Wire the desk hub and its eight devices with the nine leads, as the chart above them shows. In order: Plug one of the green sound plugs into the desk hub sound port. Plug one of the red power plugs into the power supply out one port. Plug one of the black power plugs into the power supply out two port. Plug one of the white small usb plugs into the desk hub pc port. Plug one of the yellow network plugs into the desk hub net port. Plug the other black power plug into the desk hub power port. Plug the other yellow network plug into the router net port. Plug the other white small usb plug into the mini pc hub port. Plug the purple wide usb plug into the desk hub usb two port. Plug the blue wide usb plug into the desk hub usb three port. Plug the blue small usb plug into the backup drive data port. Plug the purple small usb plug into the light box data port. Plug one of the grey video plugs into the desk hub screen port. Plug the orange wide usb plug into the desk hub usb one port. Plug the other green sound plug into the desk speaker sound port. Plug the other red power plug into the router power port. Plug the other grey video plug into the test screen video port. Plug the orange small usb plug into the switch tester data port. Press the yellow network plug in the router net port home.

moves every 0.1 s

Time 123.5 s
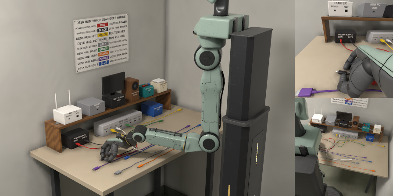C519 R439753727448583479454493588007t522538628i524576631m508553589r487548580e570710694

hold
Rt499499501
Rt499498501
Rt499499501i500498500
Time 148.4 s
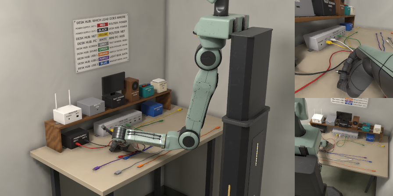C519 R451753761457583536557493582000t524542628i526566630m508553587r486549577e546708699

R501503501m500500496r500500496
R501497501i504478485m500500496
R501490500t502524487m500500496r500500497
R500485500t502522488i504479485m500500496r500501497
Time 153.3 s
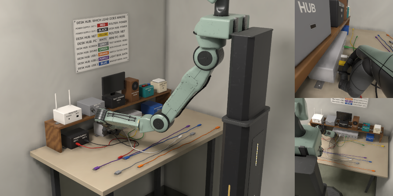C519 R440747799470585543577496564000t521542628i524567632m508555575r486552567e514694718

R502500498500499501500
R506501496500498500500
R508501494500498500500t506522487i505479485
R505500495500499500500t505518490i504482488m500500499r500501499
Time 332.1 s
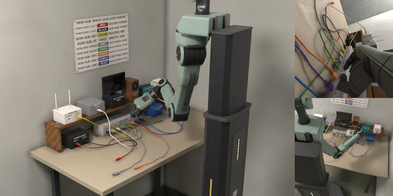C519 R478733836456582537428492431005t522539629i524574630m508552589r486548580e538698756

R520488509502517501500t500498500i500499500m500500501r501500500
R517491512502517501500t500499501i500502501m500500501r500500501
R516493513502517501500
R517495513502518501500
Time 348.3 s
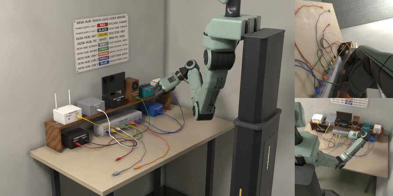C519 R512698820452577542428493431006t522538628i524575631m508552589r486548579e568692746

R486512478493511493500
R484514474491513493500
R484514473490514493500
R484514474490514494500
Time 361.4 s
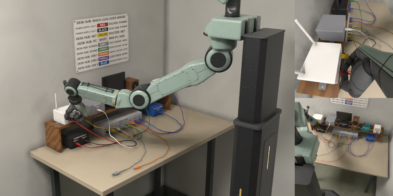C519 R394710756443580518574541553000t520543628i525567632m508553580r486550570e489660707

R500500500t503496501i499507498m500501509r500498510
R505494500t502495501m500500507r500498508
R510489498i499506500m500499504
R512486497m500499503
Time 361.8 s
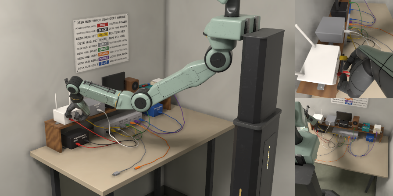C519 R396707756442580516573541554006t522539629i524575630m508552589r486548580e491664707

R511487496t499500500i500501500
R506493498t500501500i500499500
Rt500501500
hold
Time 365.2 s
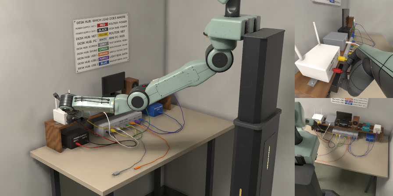C519 R398711753462583541571498571000t523546629i525565631m508552583r486548574e486659697

R498498502t500505497m500500496r500501497
R497498503t501506497m500500496r500501497
R496498503500499500500t501507496i501493496m500500496r500501497
R495498504t501508496i501492496m500501497r500501497
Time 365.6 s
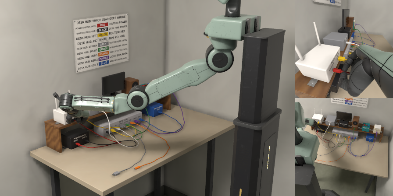C519 R398710753462583540570498571000t523545629i525565631m508552578r486549570e485658697

R494498505t501509495
R494498505t501509496i502491496m500502499r500501498
R493498506m500501499r500502499
R492499507
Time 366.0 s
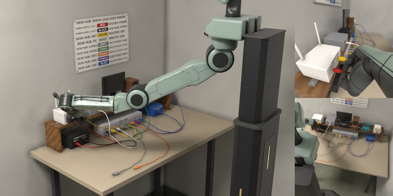C519 R398710753462583541570498571000t523546628i525565630m508554576r486551568e485656697

R491498508
hold
hold
hold
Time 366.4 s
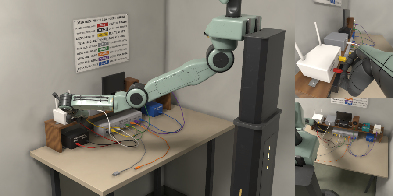C519 R397710753462583541571498571000t523546628i525565630m508554576r486552568e484655697

R496498504t501507496i501492496m500500501r500499500
R499498501t500503498i500497498m500499505r500498504
R499499500t500497500i499504500m500500507r500497509
R500498500t500495500i499507500m500498510r500500509
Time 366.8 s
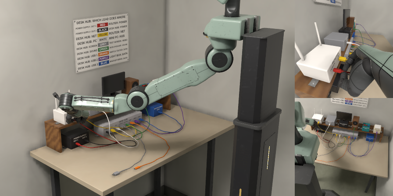C519 R397710753461583540570498571000t522544628i525567630m508553582r486549574e486658697

R503492501t500494501i499507501m500500504r500499507
R507488501t500496501i499505501m500500503r500499504
R508488500t500499500i500501500m500500503
R507489500m500500503
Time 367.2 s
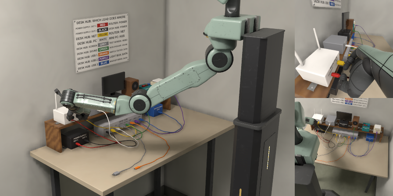C519 R400705754461583540570498571003t522540629i524573631m508552587r486548579e488662697

R504493500m499500503
hold
Rm500500501
hold
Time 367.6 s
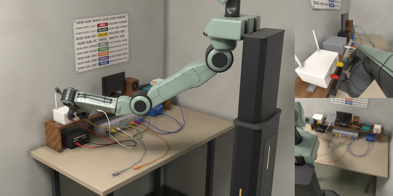C519 R401704753462583540570498571003t522540628i524573631m508552589r486548579e489664697

R501500498t500498500i500502500
R508497492500499500500t500494500i499505500
R516494486500497500500t500494500i499506500
R520498483500494500500
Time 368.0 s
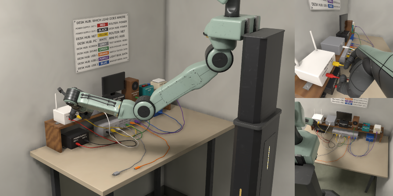C519 R404703750461583539569498573010t522536628i523577631m508552589r486548579e493669695

R520505484500490500500
R520510485501487500500t500499500
R519514485501484499500
R519517485501483499500
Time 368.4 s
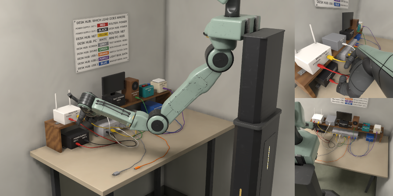C519 R413707742453583530550497586012t522534628i523579631m508552589r486548579e508685692

R520518485501482500500
R520517485501482500500
R520517485501482500500
R519518485501482500500
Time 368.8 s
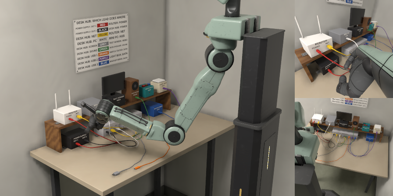C519 R422715734447583517524496597012t522534628i523579631m508552589r486548579e527698690

R519518485500482500500
R519518485500482500500
R519517486501482501500
R519517486501482501500
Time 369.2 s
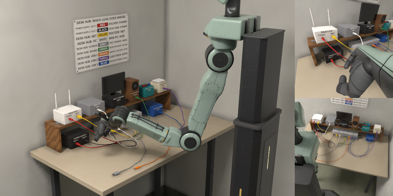C519 R430723727444583503497495600012t522534628i523579631m508552589r486548579e546706690

R519517485500482500500
R519518485500482500500
R519518485500482501500
R519518485500482501500
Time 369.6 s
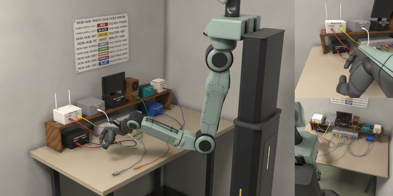C519 R439731720446583487469494595012t522534628i523579631m508552589r486548579e563709689

R519517485500482500500
R518517485500482500500
R518518486500482501500
R518517486500482501500
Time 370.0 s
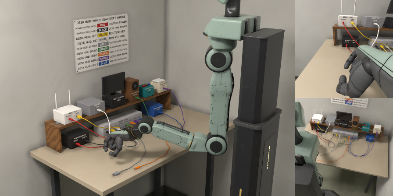C519 R447738712451583473444493583012t522534628i523579631m508552589r486548579e577710687

R515514488500485501500
R512511490500488501500
R507507494500493500500
hold
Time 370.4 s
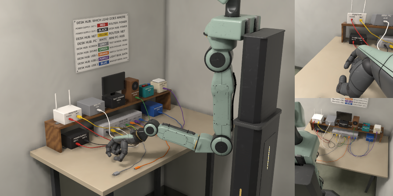C519 R452742709455583467432492573012t522534628i523579631m508552589r486548579e583709686

hold
hold
B497500500
B486500500
B472500500
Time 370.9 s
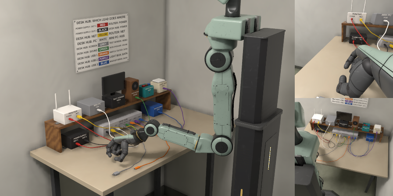C519 R453743708455583466432493573012t522534628i523579631m508552589r486548579e585709684

B463500499
B463500499
B471500499
B485500500
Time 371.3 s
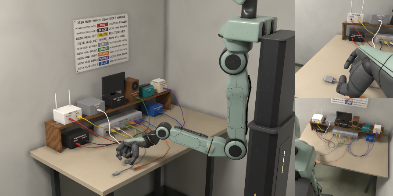C519 R465742699454583467433492573012t522534628i523579631m508552589r486548579e597709675

hold
hold
hold
hold
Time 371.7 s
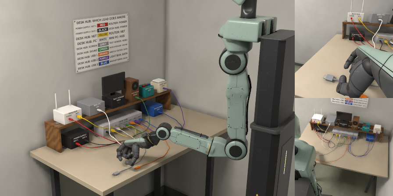C519 R466742698455583467433493573012t522534628i523579631m508552589r486548579e598709675

hold
hold
hold
R499505500
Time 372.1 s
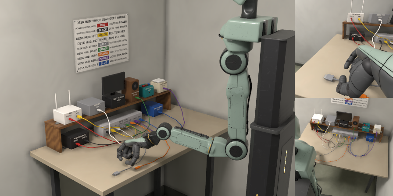C519 R466742698455583467433493573012t522534628i523579631m508552589r486548579e598709675

R499508500
R500506500
hold
hold
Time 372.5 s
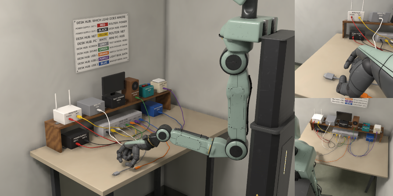C519 R466745698455583467433493573012t522534628i523579631m508552589r486548579e598709675

hold
R494503493
R488507486500501500500
R484510483
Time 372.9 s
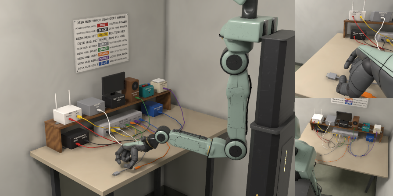C519 R464746695455583467433493574012t522534628i523579631m508552589r486548579e596710676

R485511483500501500500
R490512487
R494512492499501500500
R497512497
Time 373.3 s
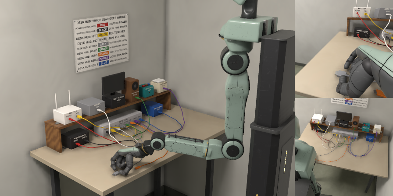C519 R459751689454583467434493575012t522534628i523579631m508552589r486548579e593710677

R499511499500500500500
hold
hold
R500505500t498499502
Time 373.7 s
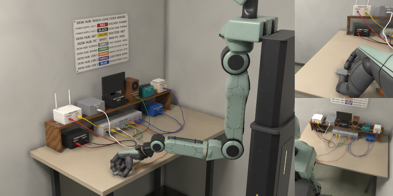C519 R458753689454583467434493575012t523534627i523579631m508552589r486548579e592710677

hold
Rt498500502i500498500
Rt499504501i501495500
hold
Ri501495500
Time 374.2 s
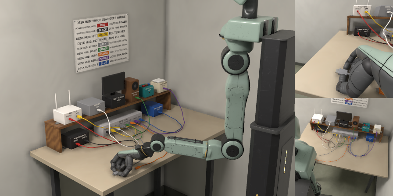C519 R458753689454583467434493575007t524537628i524575631m508552589r486548579e592710677

Ri500495500
Rt498501499i500496498
Rt499511495i502487493m500500497r500500497
Rt501520491i504480488m500500496r500500496
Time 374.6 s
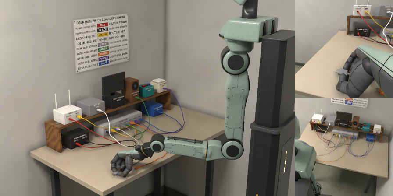C519 R458753689454583467434493575005t524537627i524572630m508552589r486548579e592710677

R501503500t501523490i504479488
R501497500t501523489m500500496r500500497
R500490500i503478487m500500496r500500497
R499485500t501521489i503478487m500500496r500500497
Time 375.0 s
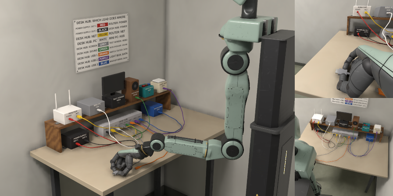C519 R458751689454583467434493575004t523539628i525572631m508552583r486548574e593710677

R500485500t501517492i502482490m500500496r500501497
R501491500t501513494i502486492m500500496r500501497
Rt501510496i502488494r500501497
Rm500500497r500501497
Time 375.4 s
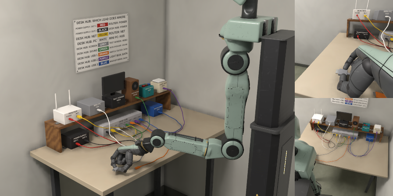C519 R459747689454583467434493575004t523539628i524572631m508553578r486550570e593710677

Rm500501497r500501497
R500500501
R505497510500503500500t501511495m500501499r500502499
R512494521500507500500
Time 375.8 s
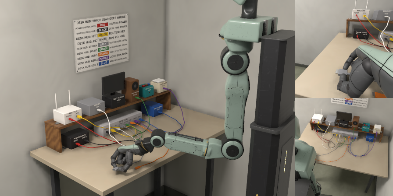C519 R459747690454583468435493575005t523539628i524572631m508553575r486551567e593710677

R519492532500511500500
R522490539500513499500i502487493
R524489542500514499500t501514494i502485492
R523489542500515499500t502517492i503483490
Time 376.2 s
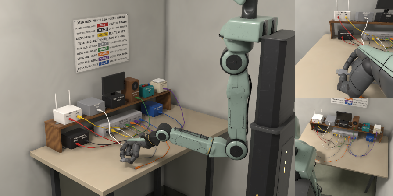C519 R468743707449583476450494587005t523539628i524572631m508554575r486552567e598709675

R523489542500515499500t502519491i504481489
R524489543501515499500t503521489i505479487
R523488543501515499500t503523487i505477485
R521487543500515500500
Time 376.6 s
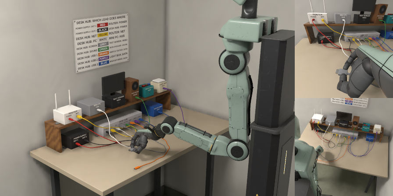C519 R478738727446583488471495595005t523539628i524572631m508554575r486552567e600709673

R519486544500516499500
R516485544500517499500
R513484545500518499500
R511483545501518499500
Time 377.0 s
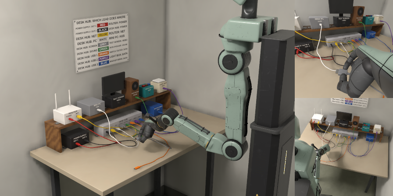C519 R486731747445583500495496600005t523539628i524572631m508554575r486552567e594710674

R508481544501518499500
R505480543500518499500
R503480543500518499500
R501480543500519499500
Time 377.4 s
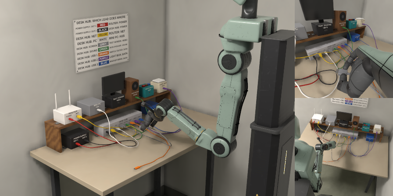C519 R489723766447584515522496598005t523539628i524572631m508554575r486552567e582710682

R497480543500519499500
R492480544500518499500
R487481544500517499500
R482483543500517499500
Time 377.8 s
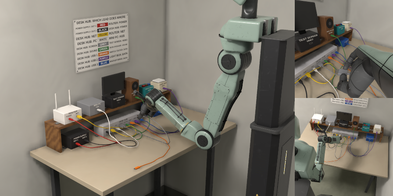C519 R486715786454584528547497588005t523539628i524572631m508554575r486552567e564705695

R476485541500515500500
R471487539500513500500
R470489536500512500500
R470490533500511500500
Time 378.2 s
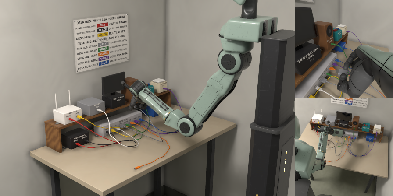C519 R475709804460584536564498576005t523539628i524572631m508554575r486552567e545694710

R470493531500509500500
R472498528500507500500
R476504524500504500500
R480507518500502500500
